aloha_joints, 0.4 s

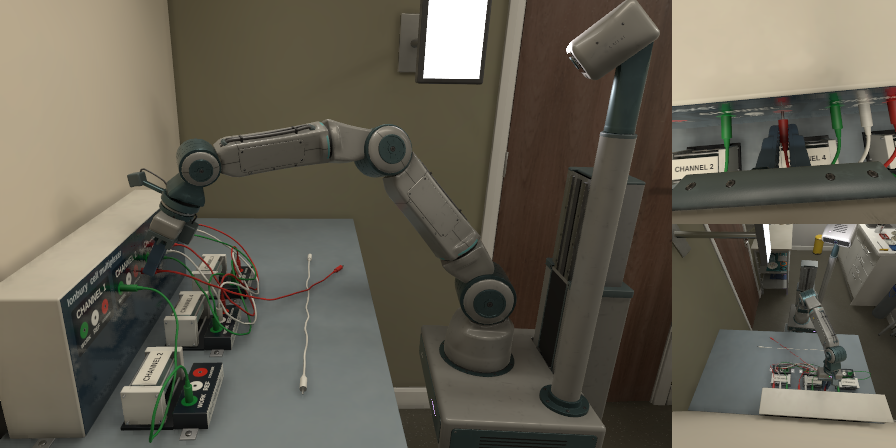R joints 3 33 29 67 -26 58 22, 724 143 164, 45 3 -89, 8 -100 1, 10. Torso joints 368. Base. Camera 344 945 530, 4 -95 -32, -100 -5 2
[0.058, 0.581, 0.510, 1.172, -0.455, 1.013, 0.392, 0.10, 0.368, 0.000, 0.000, 0.000]

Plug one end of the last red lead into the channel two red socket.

[0.042, 0.621, 0.504, 1.107, -0.463, 1.035, 0.380, 0.00, 0.368, 0.000, 0.000, 0.000]
